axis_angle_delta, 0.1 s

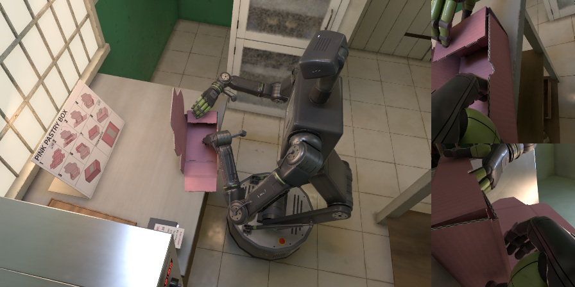R 492 -128 857, 60 54 -59, -17 80 57, 50, tips 15 16 125, 20 84 126, 4 78 126, -12 78 121, -28 80 109. L 366 32 814, -7 11 -99, -55 82 13, 96, tips 15 12 123, 21 -104 125, 4 -105 125, -13 -107 122, -28 -104 103. Base. Camera 253 847 2075, 8 -56 -83, -98 -21 4

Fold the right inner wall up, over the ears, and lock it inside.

right position: -0.1 0.0 -0.4; rotation: 0.91 0.42 0.00 2.1; gripper: 3.6; thumb: 0.0 -0.2 0.0; index: 0.1 -2.1 -0.3; middle: 0.0 0.2 0.0; ring: 0.0 0.3 0.0; little: 0.0 0.3 0.0
left position: -0.2 0.3 -0.5; rotation: 0.72 0.69 -0.08 1.8; thumb: 0.0 0.0 0.0; index: 0.1 -0.1 -0.1; middle: 0.0 0.8 0.2; ring: 0.0 0.0 0.0; little: 0.0 -0.1 -0.1
base: 0.0 0.0 0.0
